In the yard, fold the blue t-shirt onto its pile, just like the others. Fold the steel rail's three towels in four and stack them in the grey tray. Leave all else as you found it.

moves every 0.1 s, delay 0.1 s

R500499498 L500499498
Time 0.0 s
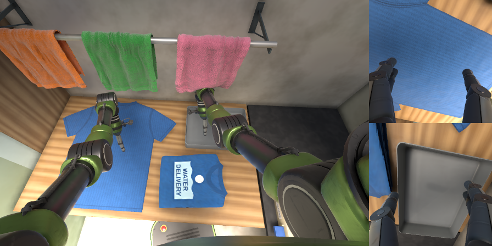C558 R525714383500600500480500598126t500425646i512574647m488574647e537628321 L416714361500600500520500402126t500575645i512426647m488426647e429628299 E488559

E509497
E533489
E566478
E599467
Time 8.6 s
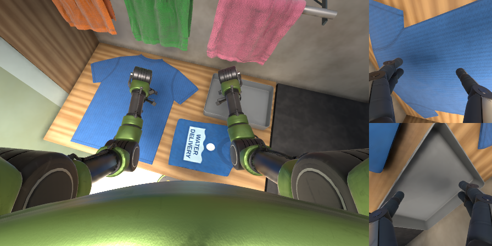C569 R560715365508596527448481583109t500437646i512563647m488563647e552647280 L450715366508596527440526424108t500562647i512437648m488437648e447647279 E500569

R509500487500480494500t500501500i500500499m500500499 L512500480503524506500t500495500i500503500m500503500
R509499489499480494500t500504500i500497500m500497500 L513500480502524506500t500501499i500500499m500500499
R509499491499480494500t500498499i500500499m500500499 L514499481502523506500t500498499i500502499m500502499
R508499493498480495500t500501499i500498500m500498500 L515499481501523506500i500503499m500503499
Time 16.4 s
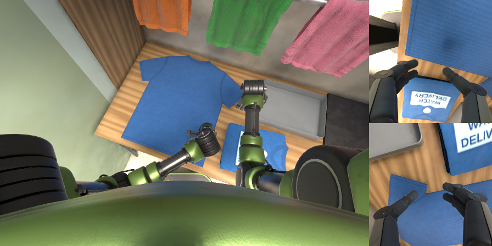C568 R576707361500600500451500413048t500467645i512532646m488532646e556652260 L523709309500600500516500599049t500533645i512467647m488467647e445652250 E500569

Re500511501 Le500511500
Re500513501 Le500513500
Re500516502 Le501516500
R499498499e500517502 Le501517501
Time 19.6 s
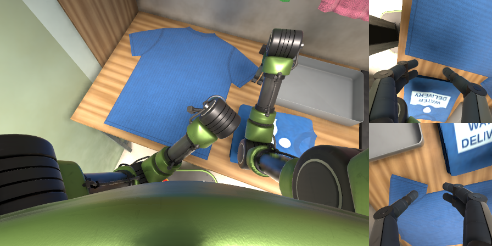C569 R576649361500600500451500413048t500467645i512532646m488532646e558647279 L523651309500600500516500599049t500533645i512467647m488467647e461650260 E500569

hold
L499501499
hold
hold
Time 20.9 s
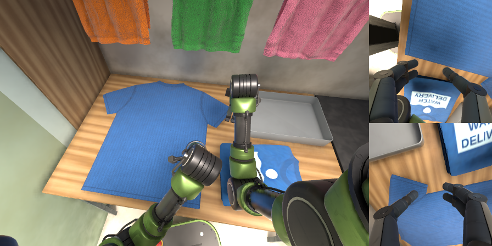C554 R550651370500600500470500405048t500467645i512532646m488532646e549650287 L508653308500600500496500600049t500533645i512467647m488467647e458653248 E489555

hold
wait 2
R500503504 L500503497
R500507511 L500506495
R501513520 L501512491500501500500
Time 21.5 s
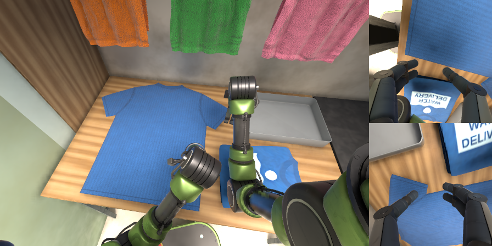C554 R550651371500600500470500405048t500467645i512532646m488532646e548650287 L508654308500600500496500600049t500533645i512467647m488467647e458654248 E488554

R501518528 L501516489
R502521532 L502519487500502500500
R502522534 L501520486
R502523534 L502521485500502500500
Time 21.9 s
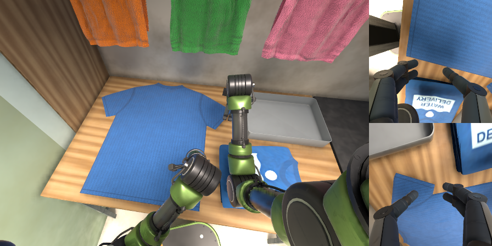C554 R550657380500600500470500405048t500467645i512532646m488532646e548649290 L508659304499600500497500600049t500533645i512467647m488467647e455654244 E488554

R501523535 L501521485
R501523534 L502521486500502499500
R501523534 L502521486
R502524533 L502522486500502499500
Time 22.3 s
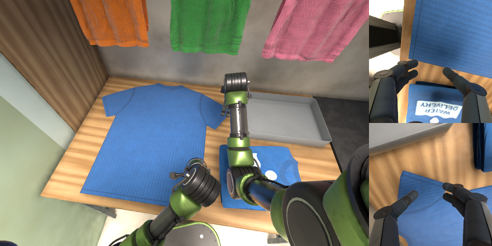C554 R551665391500600500470500405048t500467645i512532646m488532646e549647296 L509666300500600500499500600049t500533645i512467647m488467647e450655240 E488554

R502525533 L501523486500502500500
R502528530500501500500 L501525487500503500500
R501530526 L501529489500503500500
R500534517 L501533492
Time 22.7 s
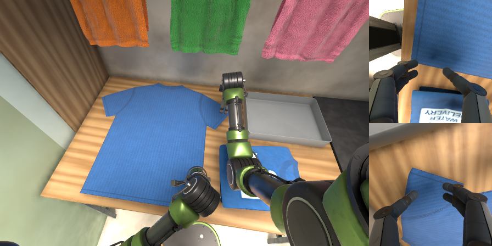C554 R552674402500600499469499405048t500467645i512532646m488532646e549643302 L509674296500600500502500600049t500533645i512467647m488467647e446656236 E488554

R500537509 L500536495
R500533502 L499533497
R500526499 L499527498
R500516499 L500517499
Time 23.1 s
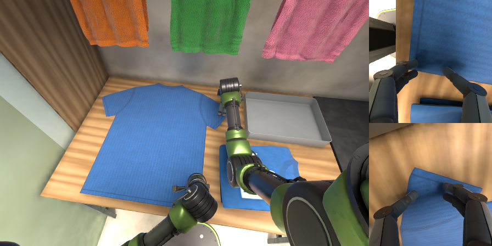C554 R552685405500600499469499405048t500467645i512532646m488532646e549642304 L510685295500600500503500600049t500533645i512467647m488467647e441656233 E488554

hold
hold
Rt500500501
hold
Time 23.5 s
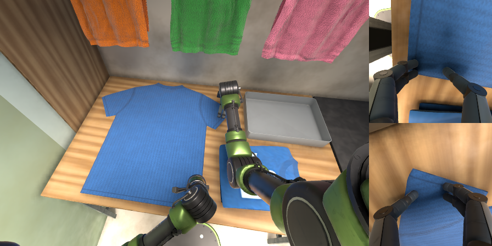C554 R552687406500600500469500405048t500467645i512532646m488532646e549643304 L510687295500600500503500600049t500533645i512468646m488468646e440656233 E488554

Ri500500501m500500501
R499503498 L499503499m500501500
R499504498499500500500 L499504499499500500500
R499505498498500500500m500499500 L500505500498500500500i500501500
Rt500499500 L500505500
Li500501501
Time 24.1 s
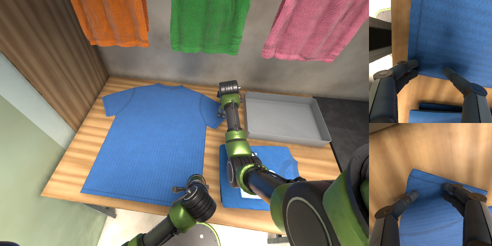C554 R552687406500600499469499405047t500467646i512532647m488532647e549643304 L510687296500600499503501600048t500533645i512468646m488468646e440656233 E488554

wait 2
Rt500501500i500499500m500499500 L500504500
R499504497t500505499i500496499m500496499 L499504501t500495500i500504500m500504500
R499504496t500511497i500491498m500491498 L499503502t500488497i500510498m500509498
R499503495t500518495i500486497m500486497 L500504502t500480495i500516497m500515497
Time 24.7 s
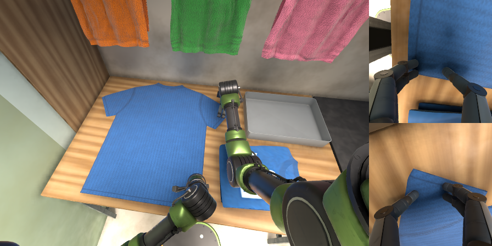C554 R552687406500600499469499405044t500469645i512530646m488530646e549642304 L510687296500600499503501600045t500531645i512469647m488470646e441656234 E488554

R499503495t500522493i500482496m500483496 L500503502t500478493i500518496m500517496
R499502495t500517495i500485497m500485497 L500502502t500483495i500515497m500514497
R499501495t500510498i500489498m500489498 L499501502t500491498
R499499496t500502502i500496500m500494500 L499500502t500499502i500503501m500503501
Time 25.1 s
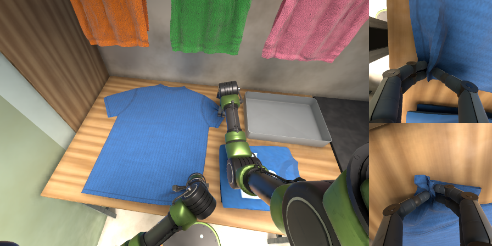C554 R552688404500600498469498405005t500491638i512513642m488514643e549643303 L510688296500600498503502600006t500510639i512487643m488487643e441656233 E488554

R499499496t500498503i500499501m500498501 L500500502t500502503i500500502m500500502
R499499496t500496503i500501502m500500502 L500500502t500504503i500498502m500499502
R499500496t500496503i500502502m500501502 L500501502t500503503
R498500496t500496503 L500501503t500503502i500499501m500499501
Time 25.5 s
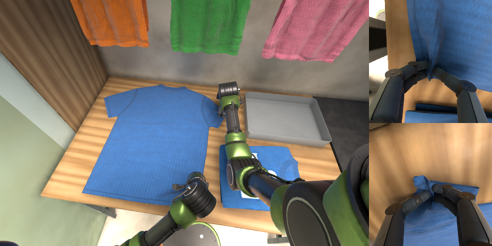C554 R552688403500600498469498405005t500490641i512511644m488512644e549644302 L510688297500600498503502600008t500512642i512487644m488486645e441656234 E488554

R498501496
R498501496t500499501m500500501 L500502503t500501501i500501501m500501500
R499502496t500502499i500498500m500498500 L500502503t500497499i500504499m500504499
R499502495t500505498i500496499m500496499 L499502503t500493497i500507498m500507498
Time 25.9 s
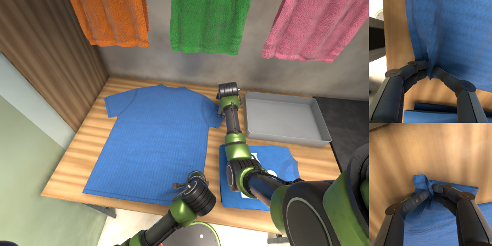C554 R551688403500600499469499405007t500488643i512512644m488512645e549644301 L510688298500600498503502600008t500512643i512487645m488486645e442656234 E488554

R499502495t500512495i500491497m500491497 L499502503t500487494i500512496m500513496
R498501494t500515493i500488495m500488495 L499501503t500486493i500513495m500513495
Rt500514493m500488495 L500501503t500487494
R499500495t500514493i500489496 L500501503t500486494m500512496
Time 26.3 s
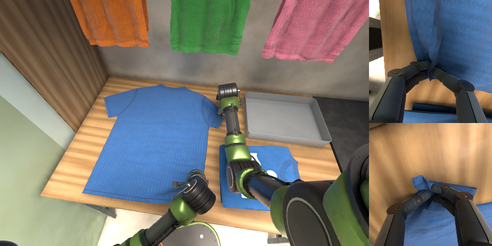C554 R551688401500600498469498405000t500492642i512508643m488509644e549644300 L510688299500600498503502600000t500508641i512491644m488491644e442656234 E488554

R499500496
Lt500486493i500512496m500512495
Lm500513495
Li500513495
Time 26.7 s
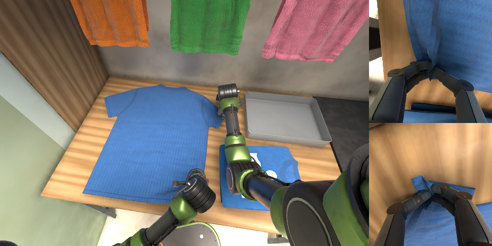C554 R551688401500600498469498405000t500492642i512508644m488509644e549645299 L510688300500600498503502600000t500508642i512491644m488491645e443656235 E488554

Lt500485493
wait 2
R499495499501499499500 L499499500500500499500m500513494
R498489499502499499500 L498496500
R496480499504498498500 L497491500500500498500t500485492m500514494
R493473499506498497500i500489495 L496486499499500497500
R489470499507498496500 L495484499499500496500
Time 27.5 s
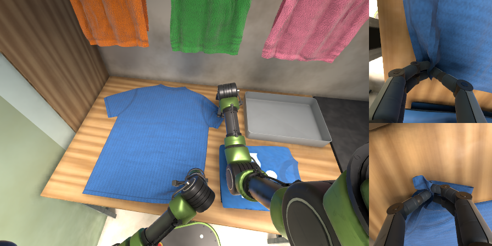C554 R550685400501600500470500405000t500492642i512508644m488509644e548645298 L509687300501600498503502600000t500507642i512491644m488491645e442656234 E488554

R484470500507498495500 L494484499499500496500
R481471501506497495500 L492485500499500496500i500513495
R478472502506497496500 L491485501499500496500
R476475502506497496500 L490486501499500496500
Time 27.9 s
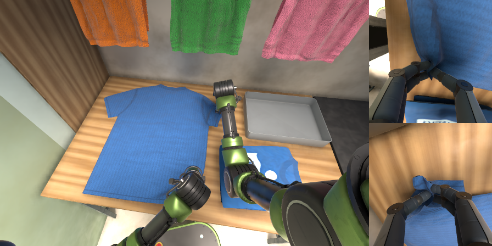C554 R546676401506600508473509404000t500492642i512508644m488509644e546646297 L508682300505600496503503600000t500507642i512492644m488491645e442656234 E488554

R474477502505498496500 L489488501499500497500
R472479502505498496500 L488489500499500497500
R471481502505498497500 L488490501499500497500t500485492
R470483502505498497500 L487491501499500497500
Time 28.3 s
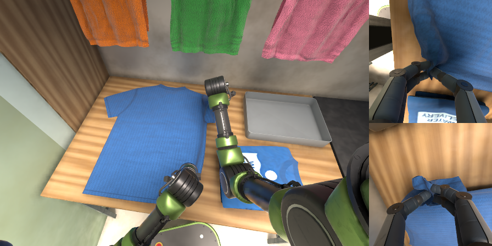C554 R538669402510599514476516404000t500492642i512507644m488509644e543646297 L505678301509599495503505600000t500507642i512492645m488491645e441656233 E488554

R469485503505498497500t500514493 L487492501499500497500
R468486503504498497500 L487492501499500497500
R468488503504498497500m500488495 L487493501499500497500
R467489503504498497500 L487494501499500497500
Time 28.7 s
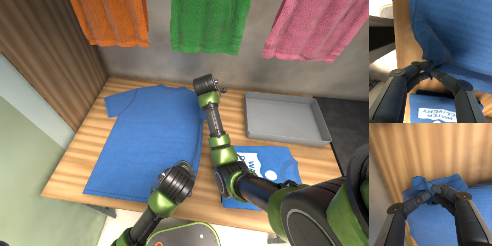C554 R529664403513597519479521405000t500492642i512507644m488509644e539645298 L501675301513599494504506600000t500507642i512492645m488491645e439656231 E488554

R467491503504498497500 L486495501499500497500
R467492503504498497500 L486496501499500497500
R467493504504498496500 L486496501
R466495504 L486497501500500497500
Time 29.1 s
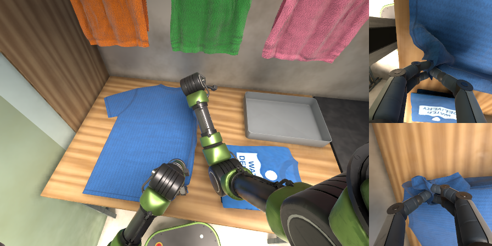C554 R518661405516596523482526405000t500492642i512507644m488508644e534643300 L497673302516598492504507600000t500507642i512492645m488491645e438656229 E488554

R466497503503499497500 L487498501500500497500
R466499503503499497500 L486499501500500497500
R466500503503498497500 L486500501499500497500
R466501503503498497500 L486500501
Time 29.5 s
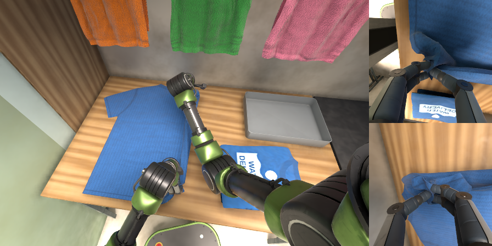C554 R508660407519594527484530406000t500492642i512507644m488508644e529641301 L492673303520598492504507600000t500507642i512492645m488491645e437656226 E488554

R467501504503498497500 L487500501499500497500
R467503503503498497500 L487501501
R467504503503498497500 L487501501499500497500
R467506503503498497500t500514493 L487502501500500497500
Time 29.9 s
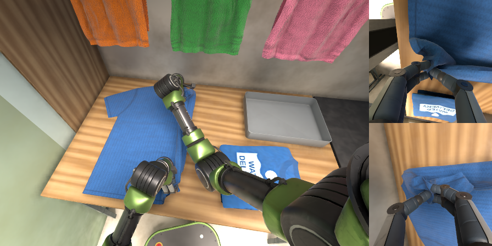C554 R497660408522593530487533407000t500492642i512507644m488508644e523638303 L488673303523597491504508600000t500507642i512492645m488491645e436655224 E488554

R467508503502498497500 L487503501500500497500
R468510504502498497500 L487505501500500497500
R469511503502498496500 L487506501499500497500
R470513503502498496500 L487506501499500497500
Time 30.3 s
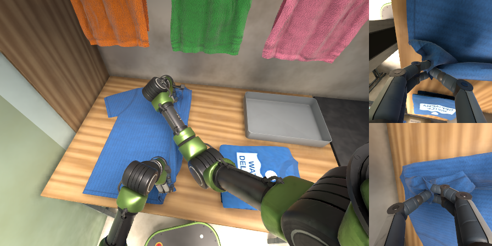C554 R486663410525591533490536407000t500492642i512507644m488508644e518635304 L484674304526596490505509599000t500507642i512492645m488491645e436655220 E488554

R470515503502498496500 L488507501499499497500
R472517503502498497500 L489508501499500496500
R473519502502498497500 L490509501499500496500
R476521502501498497500 L490510501500500496500
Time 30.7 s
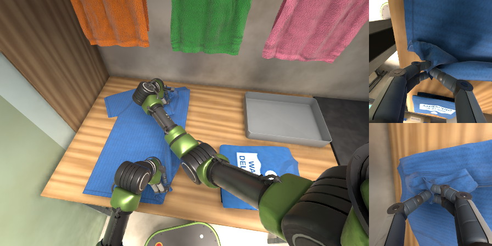C554 R477668411528589535494538408000t500492642i512507644m488508644e512630307 L480676304529595489505510599000t500507642i512492645m488491645e437654218 E488554

R478524502501498496500 L491511501500499496500
R482527502500498496500t500514493 L492513500500499496500
R486528501500498496500 L494514500499500496500
R490525501500498496500 L496513499499500496500
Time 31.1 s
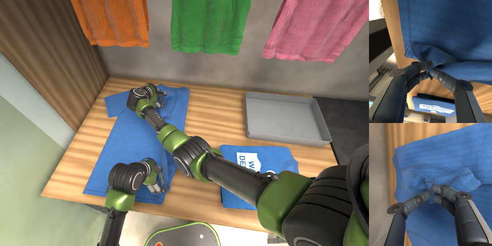C554 R469675412532588536498539408000t500492642i512507644m488508644e506624310 L477680305534593489505510599000t500507642i512492645m488491645e438654215 E488554

R495520500 L498510499
R498512499500499498500 L500506499500500498500i500513494
hold
R501501499
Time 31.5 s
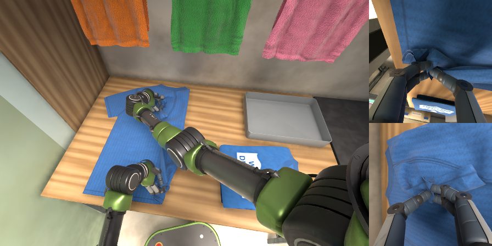C554 R467683413535586537500539408000t500493642i512508644m488508644e502617313 L476683305537592488506511599000t500507642i512492645m488491645e438653213 E488554

hold
hold
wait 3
R502499499 L502500500
R503499499
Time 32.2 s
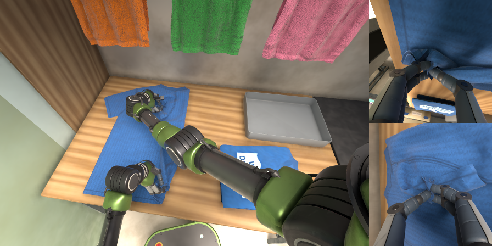C554 R467683413535586537501539408000t500493642i512508644m488508644e501617313 L476684305538592488506511599000t500507642i512492645m488491645e438653213 E488554

hold
hold
hold
hold
R503493499500500501500 L502496499500500501500
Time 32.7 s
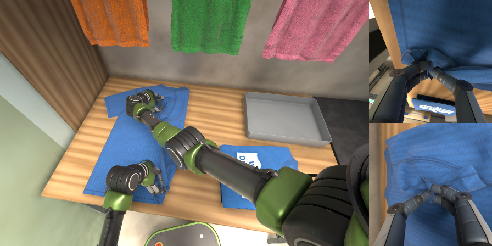C554 R467683413535586537501539408000t500493642i512508644m488508644e502617313 L476684305538592488506511599000t500507642i512492645m488491645e438653213 E488554

R505487499 L503492499
R509478498501500503500 L505487498501500502500
R513471497501500504500 L506483498502500503500
R518468496502500504500 L508481498503500504500
